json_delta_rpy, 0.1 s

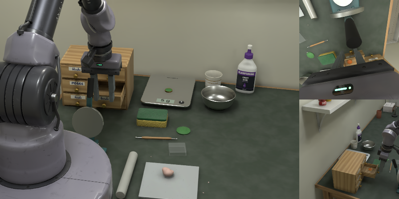R 548 -12 866, 13 0 -99, -4 100 0, 36. Camera -734 -372 1600, 86 15 -49, 18 -98 1

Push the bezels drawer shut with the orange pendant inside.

{"arm": {"position": {"x": 0.1, "y": 1.3, "z": -5.1}, "rotation": {"roll": 0.2, "pitch": 0.4, "yaw": 0.4}}}
